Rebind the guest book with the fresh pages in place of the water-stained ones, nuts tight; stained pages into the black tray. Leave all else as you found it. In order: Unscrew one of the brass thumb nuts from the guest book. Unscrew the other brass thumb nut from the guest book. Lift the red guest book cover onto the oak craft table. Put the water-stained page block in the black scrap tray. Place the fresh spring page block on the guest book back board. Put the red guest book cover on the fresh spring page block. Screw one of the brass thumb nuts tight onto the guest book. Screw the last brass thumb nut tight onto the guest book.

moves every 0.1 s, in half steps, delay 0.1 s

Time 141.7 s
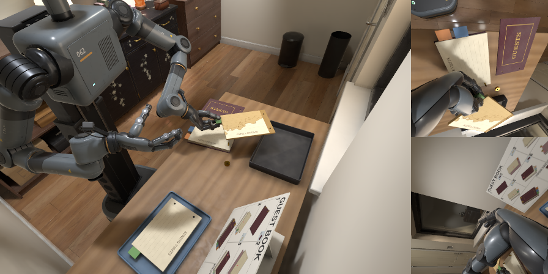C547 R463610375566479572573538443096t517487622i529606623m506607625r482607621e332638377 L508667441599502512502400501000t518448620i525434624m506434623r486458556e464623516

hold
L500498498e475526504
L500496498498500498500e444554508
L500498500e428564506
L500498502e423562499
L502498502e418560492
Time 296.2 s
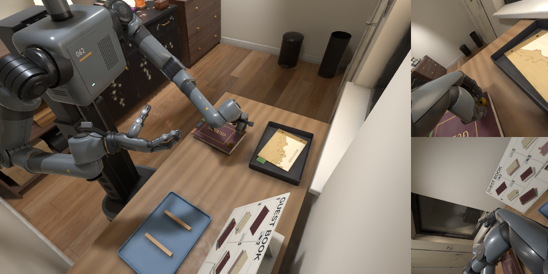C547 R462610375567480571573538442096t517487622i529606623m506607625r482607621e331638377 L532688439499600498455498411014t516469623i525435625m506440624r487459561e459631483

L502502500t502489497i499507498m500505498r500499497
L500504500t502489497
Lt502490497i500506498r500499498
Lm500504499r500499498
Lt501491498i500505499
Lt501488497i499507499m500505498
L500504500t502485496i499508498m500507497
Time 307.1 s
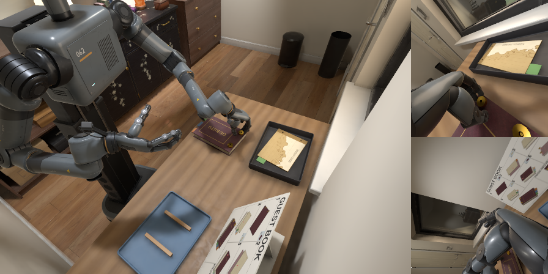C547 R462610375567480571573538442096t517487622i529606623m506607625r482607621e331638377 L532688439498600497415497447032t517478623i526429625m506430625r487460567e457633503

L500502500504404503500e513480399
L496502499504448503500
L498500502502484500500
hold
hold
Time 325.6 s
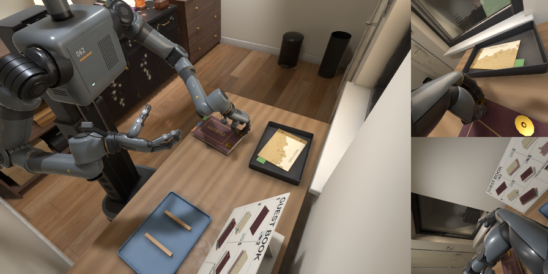C547 R463610374567480571573538442096t517487622i529606623m506607625r482607621e331637377 L531689438497600500401497488013t517466622i525436624m506437624r487459558e460630508

L496496501498612498500e520442574
L498496502498606500500
L500498502498600500500
L500498502498590500500
L501498504498580500500
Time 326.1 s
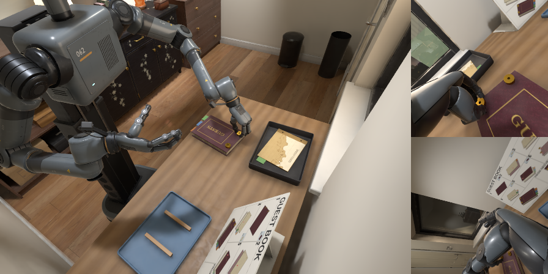C547 R463610375567480571573538442096t517487622i529606623m506607625r482607621e331637377 L531689439498600503434496575013t517466622i525436624m506437624r487458556e466615525

L501498504498572500500
L503498505500568498500
L504498503500572498500
L504498501500576500500
L504498501500580500500
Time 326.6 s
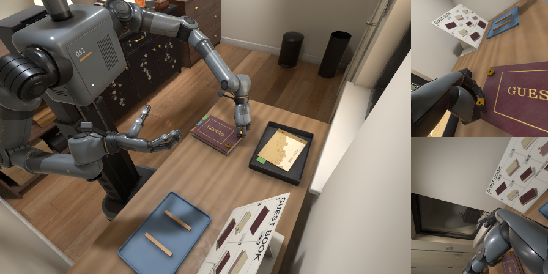C547 R462610374567480571573538442096t517487622i529606623m506607625r482607621e331637377 L531689439501600504496496600013t517466622i525436624m506437624r487458556e475604519

L506498501500592500500
L504500501500592500500t504473488i499516494m500514494r500499500
L500498498498558500500t501492498i500505499m500504499r500499500
Lt500501500i500499500m500499500r500501500
L498496498t499501500i500499500r500501500
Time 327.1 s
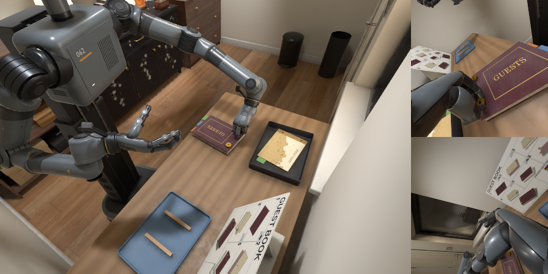C547 R463610374567480571572538442096t517487622i529606623m506607625r482607621e331637377 L532689439502600502557497582015t518468623i525435624m506437624r486457556e478606498

L500496500502488500500t499501500i500498500m500498500
L500496500502450502500t499501500i500498500m500498500e494494566
L498498500502414502500t500507500i501494500m500494500r500500502
L493498503500408502500t500509500i501493500m500494500r500501505
L493498503498416502500t500507500i500495500m500496500r500501508
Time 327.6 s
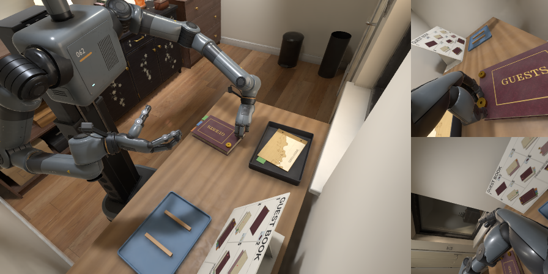C547 R463610374567480571573538443096t517487622i529606623m506607625r482607621e331637377 L532689439501600504519496598025t517473623i526430625m506432624r487459557e477605509

L496500499498422502500i500499500r500502506
L496502497498428502500i500502500r500500505e484498544
L497500495498432500500r500500503e469534536
L497500495498430500500e456562526
L498500498500420500500
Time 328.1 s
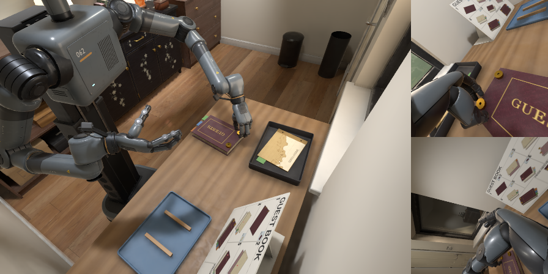C547 R463610374567480571573538443096t517487622i529606623m506607625r482607621e331638377 L531688439498600503452496588033t517478623i526429625m506429624r487460566e472605524

L500500500500412500500
L502500498500402500500
L504500499502394500500
L504500499502390500500e479558432
L504502501502388500500
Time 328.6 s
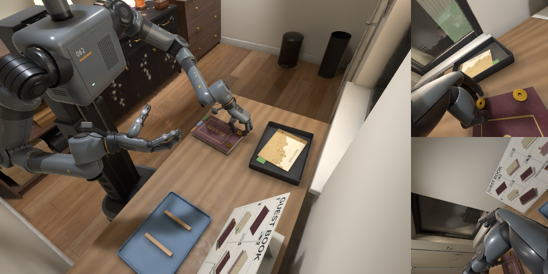C547 R462610374567480571573538442096t517487622i529606623m506607625r482607621e331637377 L531688439496600500402496520032t517478623i526429625m506429624r487460566e461624521

L504502499502388500500
L502502498504388503500e500524389
L502502498504388503500
L502502500504388503500e509492380
L498504500504416503500
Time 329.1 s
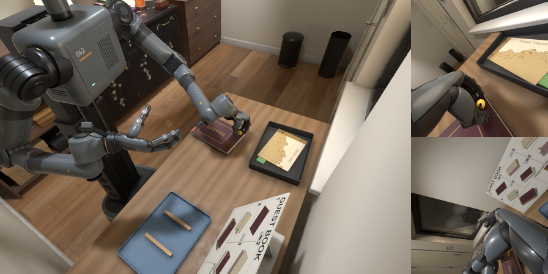C547 R462610374567480571573538442096t517487622i529606623m506607625r482607621e331637377 L532688438498600496440496420032t517478623i526429625m506429624r487460566e460632489

L498500500504460501500
L498500502
hold
hold
hold
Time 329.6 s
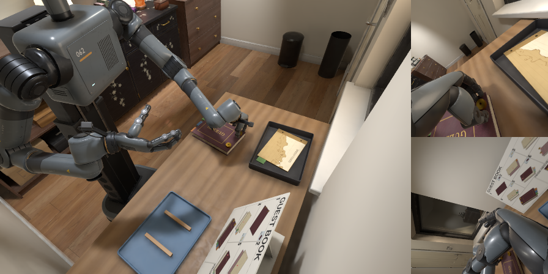C547 R462610375567480571573538442096t517487622i529606623m506607625r482607621e331637377 L532688438499600497455497411032t517478623i526429625m506429624r487460566e460630483

L498502498t500498500i500503500m500503500
L496504497t500492500i499509500m500509500
Lt500489500i499511500m500511500
Lt500490501i499505500m500505500
Lt500499500i500502499m500501499
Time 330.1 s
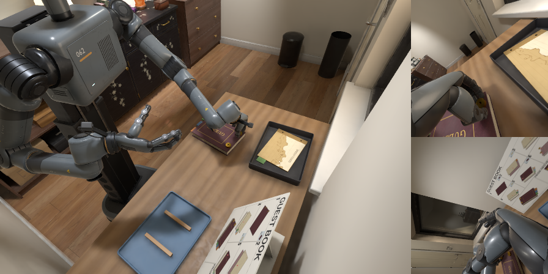C547 R462610375567480571573538442096t517487622i529606623m506607625r482607621e331637377 L531689438499600498455497411018t517471623i525436625m506437625r487460566e460631483

Lt502484494i499509496m500507496r500500498
Lt504469485i499517493m500515492r500500497
L500500500500508500500t506462480i498521491m500519490e504496513
L500498500500546500500t506464481r500500497e504504553
L500496502500586498500t506463480i498523491m500520490r500500497
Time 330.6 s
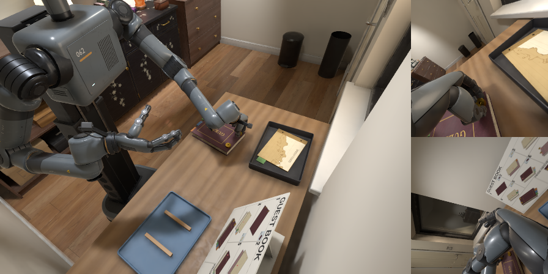C547 R463610374567480571573538442096t517487622i529606623m506607625r482607621e331637377 L531689438498600498449497414014t517467622i525437624m506438623r487460564e460630484

L497496504498606498500t505463481
L497496504498612498500m500520491r500500497e501486617
L498496502498612498500
L496496501498612500500
L496496501498612500500r500499498e512448585
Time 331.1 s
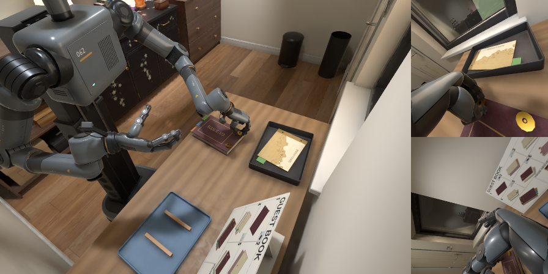C547 R463610374567480571573538442096t517487622i529606623m506607625r482607621e331637377 L531689438497600501400497504013t517467622i525437624m506438624r487460559e461627515

L498496502498612498500t504464481
L499498504498604498500t504465482i498522491m500519490r500499498
L500498502498596500500
L500498502498586500500t504466483i498521492m500518491r500499499
L501498504498576500500
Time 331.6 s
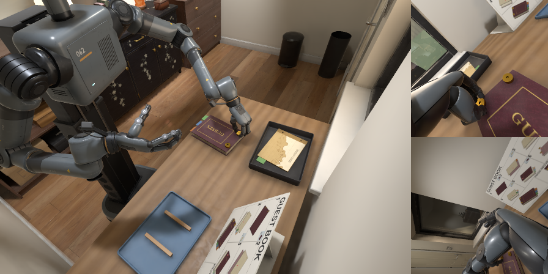C547 R463610375567480571573538442096t517487622i529606623m506607625r482607621e331637377 L531689439499600503438496578013t517467622i525437624m506438624r487459557e467613525

L503498505498568500500
L505498505500568498500
L506498503500572498500t504467484r500499500
L504498501500576500500
L506498501500582500500i498521492m500517492
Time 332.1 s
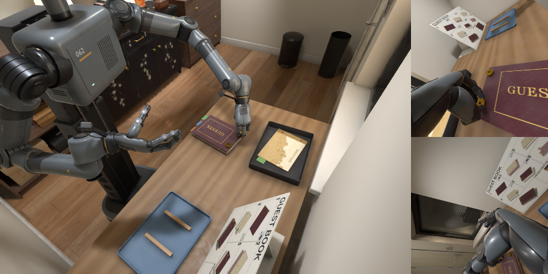C547 R462610374567480571573538442096t517487622i529606623m506607625r482607621e331637377 L531689439501600503499497600013t517467622i525437625m506438624r486457557e475604519

L508500499500594498500t503468485
L504500499500588498500t501480493i499513496m500511496
L500500498500550500500t500496499i500502499m500502499
L500498498t500501500i500499500m500499500
L500496500i500498500m500498500
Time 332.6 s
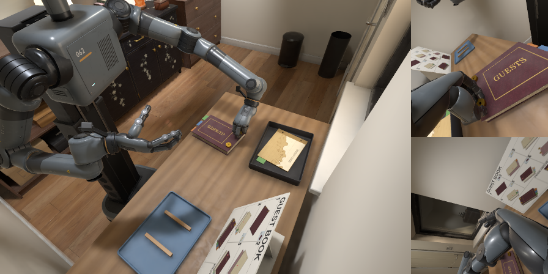C547 R463610374567480571573538442096t517487622i529606623m506607625r482607621e331637377 L532689439502600502558498582016t518470623i525436625m506438624r486457557e478606497

L500496500500482500500t500501500i500498500m500498500e500494526
L500496500502442500500t500501500i500498500m500498500
L498496502502414502500t500507500i501493500m500493500r500501503
L496496501500410502500t499508500r500502506e484484597
L496498501498418502500i500496500r500503507
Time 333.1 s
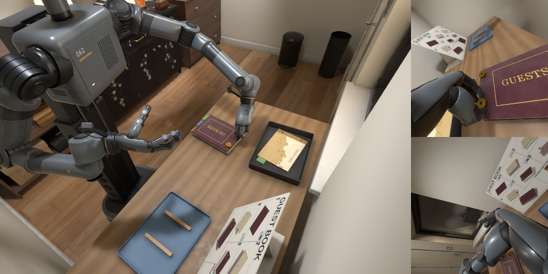C547 R463610374567480571573538443096t517487622i529606623m506607625r482607621e331637377 L532689440501600504517496598026t518474623i526431625m506432625r487458558e477605510

L496500499498424500500t499502500r500502506
L496500497498430502500i500501500r500501504e482498544
L495498495498434502500e467536536
L496500497500432500500r500500502e456564526
L500500498500422500500t500500501
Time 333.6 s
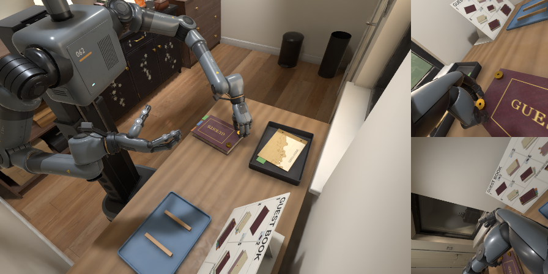C547 R463610374567480571573538442096t517487622i529606623m506607625r482607621e331637377 L531688439498600503452496588032t516478623i526429625m506429625r487460566e472605524

L502498498500412500500
L502500498500402500500
L504500499502394500500
L504500499502390500500e479560434
L504500499502388500500
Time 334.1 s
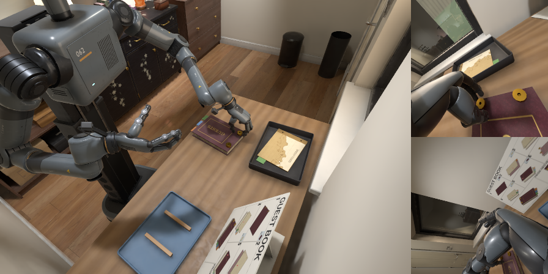C547 R462610374567480571573538442096t517487622i529606623m506607625r482607621e331637377 L531688439496600500401496510032t516478624i526429625m506429625r487460567e460626517

L504502499504388501500
L504502499504388501500e500524389
L502502500504388501500
L502502500504388503500
L498502500504416503500
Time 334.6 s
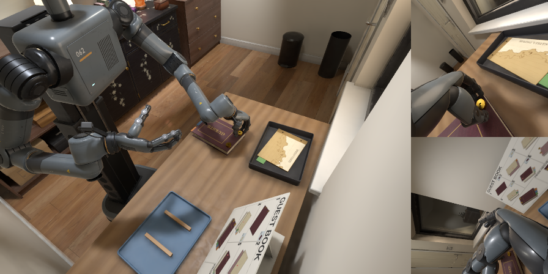C547 R462610374567480571573538442096t517487622i529606623m506607625r482607621e331637377 L532688438498600497432497427032t516478624i526429625m506429625r487460567e459632496

L498500500504462503500
hold
hold
hold
hold
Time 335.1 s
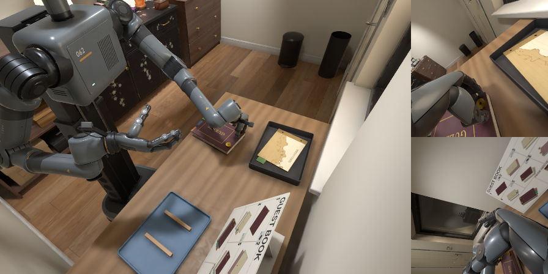C547 R462610375567480571573538442096t517487622i529606623m506607625r482607621e331637377 L532688439498600498454497411032t516478624i526429625m506429625r487460567e460630483

L498502498500498498500t500495500i500504500m500503500
L496504497t500490500i499509500m500509500
Lt501494499i500502500m500502500
Lt502482495i499508498m500508497r500499498
Lt504470487i499515494m500514493r500500497
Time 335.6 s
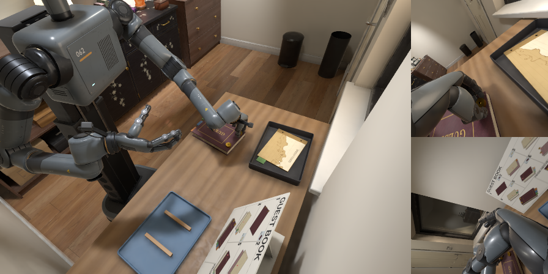C547 R463610375567480571573538442096t517487622i529606623m506607625r482607621e331637377 L532689438499600498455498411020t517470624i525433625m506433625r487460567e459631483

Lt504467484i499518493m500517492
Lr500500497
L500498502500508500500t504468484i498519493m500517492r500500497
L500498502500544500500t505467484m500518492r500500497e503506551
L500498502500580498500t505467483i498520493r500500497
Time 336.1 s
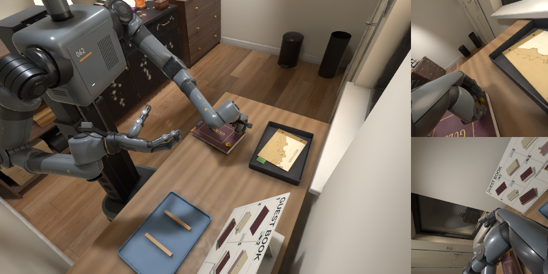C547 R463610374567480571573538442096t517487622i529606623m506607625r482607621e331637377 L531689438499600498449498414014t517466622i525435624m506435623r487460562e459631483

L500498502498600498500t505465481i498521492m500519491r500500497
L498498502498606498500t505463480e500490611
L498498502498606498500r500499498
L498498500498606500500r500499498
L498498500498606500500e512456585
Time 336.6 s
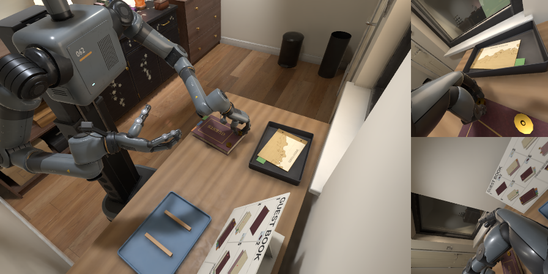C547 R463610375567480571573538442096t517487622i529606623m506607625r482607621e331637377 L531689439498600500401498488013t517466622i525436624m506436623r487459558e459630509

L498496500498606498500
L498498500498606498500r500499499
L498498500498602500500
L500498500496590499500
L502498500498576500500
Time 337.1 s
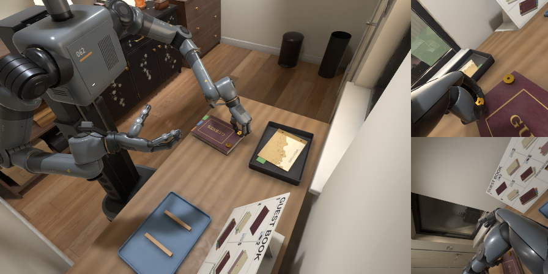C547 R463610375567480571573538442096t517487622i529606623m506607625r482607621e331637377 L531690439498600503433497574013t516465622i525436624m506435623r487458557e465616525

L502498500498566500500t505470486i499517494m500516493r500499500
L502498500498540500500t502488496i499507498m500506498r500499500
Lt500501500i500499500m500499500r500501500
L500496498t499501500i500499500r500501500
L500494498500496500500t499501500i500499500m500498500
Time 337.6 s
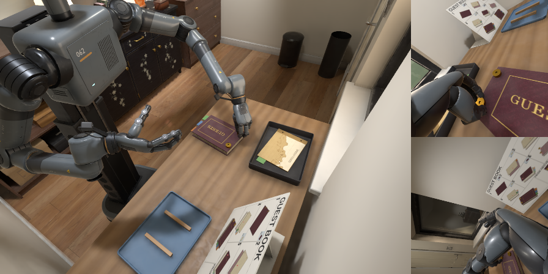C547 R463610374567480571573538442096t517487622i529606623m506607625r482607621e331637377 L532689439499600502465498594017t517467622i525434624m506434624r486458557e473604523

L498494498500474500500t499501500i500498500m500498500e484520512
L498496500500446502500t500505500i500495500m500495500r500500501
L498498498500430502500t500509500i501493500m500495500r500501505
L501498496500416500500i500495500r500500506
L501498496500402500500t500505501i500499501m500500501r500500506
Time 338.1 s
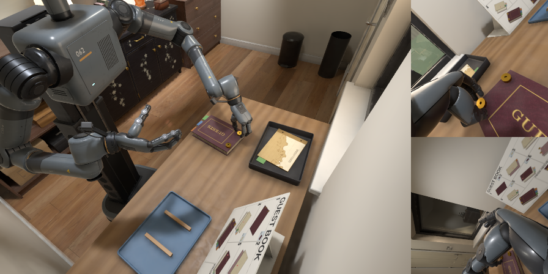C547 R462610375567480571573538442096t517487622i529606623m506607625r482607621e331637377 L531688439498600502431497572029t516475623i526428624m506429624r487459559e468611526

L502500498500394500500i500502501m500500501r500501505
L502500498502394500500i500502500r500501504
L502502498502394502500r500501503e489548424
L502500498502394502500
L504500499504396501500
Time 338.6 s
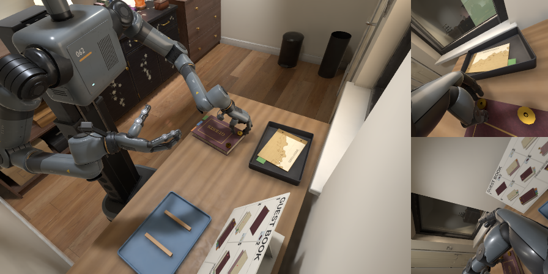C547 R462610374567480571573538442096t517487622i529606623m506607625r482607621e331637377 L532688439497600499401497485032t516478624i526429625m506429625r487460566e460629514

L502500498504396501500
L500502498502394502500e504498385
L498504498502402502500e513480395
L498502498504438503500
hold
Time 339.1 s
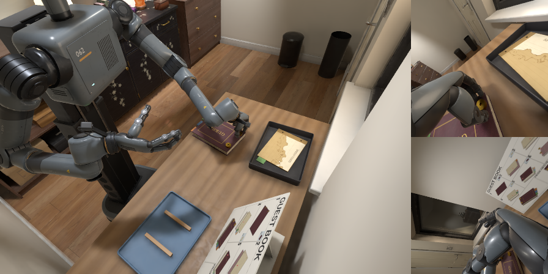C547 R462610374567480571572538442096t517487622i529606623m506607625r482607621e331637377 L532689438499600497451497413032t516478624i526429625m506429625r487460566e460631487

hold
hold
hold
L498502498t500497500i500502500m500503500
L499504496498500498500t500491500i499508500m500509500
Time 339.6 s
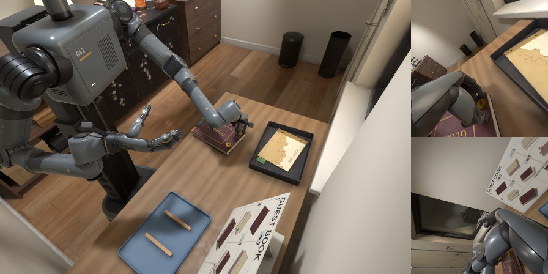C547 R462610374567480571573538442096t517487622i529606623m506607625r482607621e331637377 L532688438499600498455498411032t516478624i526429625m506429625r487460566e461630483

Lt500488500i499512500m500513500
L498500500500502500500t500494500i499506500m500505500
L498502500t501492497i500502498m500503497r500500499
L498502498500500500500t503476490i499509496m500510494r500500497
L498502498500498500500t505463480i499517492m500518490
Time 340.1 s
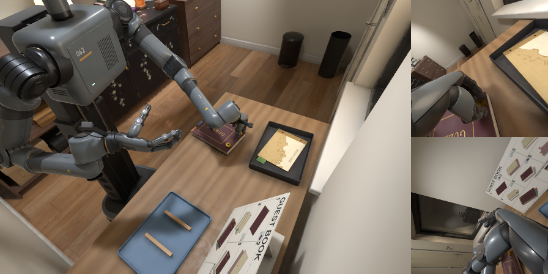C547 R463610375567480571573538442096t517487622i529606623m506607625r482607621e331637377 L532689438499600498454498411017t517469623i525436624m506435624r487460566e460630483

Lt505463481i499519493m500519491r500500497
Lt506463481i498521492m500522490r500500497
L500498502500506500500
L500498502500538500500r500500497
L498498500498570500500t506463480r500500497
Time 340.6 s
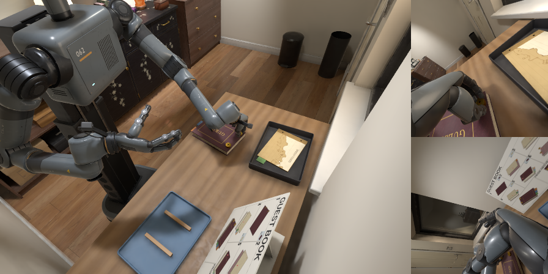C547 R463610374567480571573538442096t517487622i529606623m506607625r482607621e331637377 L532689438499600498450498413013t516467622i525437624m506436624r487460561e460630483

L498498502498586498500e502504597
L498498502498590498500r500499497
L498498502498590500500
L498498502498582500500
L498498502498552500500r500499499
